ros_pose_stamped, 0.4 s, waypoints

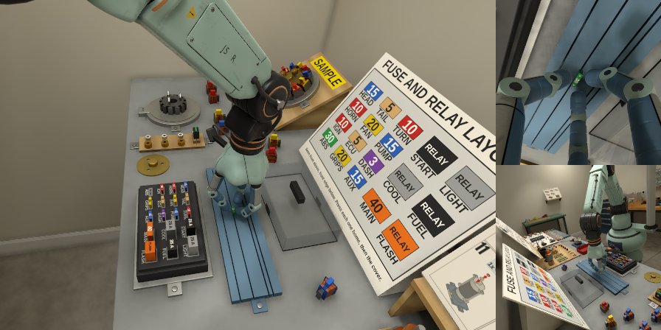R 459 225 38, -7 1 -100, 99 -9 -7, 18, tips 0 -17 147, 15 9 147, -15 8 147. Base. Camera 311 -172 520, 29 69 -66, 95 -31 9
pose: {position: {x: 0.4592, y: 0.2250, z: 0.0382}, orientation: {x: -0.739, y: -0.673, z: 0.024, w: 0.027}}
gripper: {position: 0.0182}
thumb: {thumb_x: 0.0000, thumb_y: -0.0173, thumb_z: 0.1466}
index: {index_x: 0.0147, index_y: 0.0086, index_z: 0.1469}
middle: {middle_x: -0.0147, middle_y: 0.0085, middle_z: 0.1466}
base: {forward: 0.0000, left: 0.0000, turn_left: 0.000}

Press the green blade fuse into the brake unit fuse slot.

pose: {position: {x: 0.4598, y: 0.2245, z: 0.0278}, orientation: {x: -0.739, y: -0.673, z: 0.023, w: 0.027}}
gripper: {position: 0.0180}
thumb: {thumb_x: 0.0000, thumb_y: -0.0174, thumb_z: 0.1466}
index: {index_x: 0.0143, index_y: 0.0089, index_z: 0.1470}
middle: {middle_x: -0.0148, middle_y: 0.0084, middle_z: 0.1469}
base: {forward: 0.0001, left: 0.0000, turn_left: 0.000}
